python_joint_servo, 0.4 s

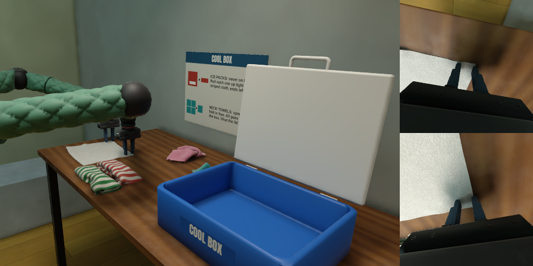R joints 103 37 -113 100 -83 73 -19, 797 -145 15, 0 0 -100, 98 -19 0, 26. L joints 99 31 -108 91 97 -76 -43, 849 103 15, 0 0 -100, 98 -19 0, 26. Torso joints 532. Camera -76 -1317 525, 74 61 -27, 64 -77 3
right.servo_j([1.792, 0.649, -1.968, 1.748, -1.444, 1.279, -0.337])
right.gripper.move(0.026)
left.servo_j([1.723, 0.546, -1.886, 1.584, 1.694, -1.334, -0.756])
left.gripper.move(0.026)
torso.move(0.532)

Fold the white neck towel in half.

right.servo_j([1.792, 0.651, -1.971, 1.757, -1.448, 1.278, -0.325])
right.gripper.move(0.013)
left.servo_j([1.722, 0.551, -1.887, 1.596, 1.690, -1.332, -0.750])
left.gripper.move(0.015)
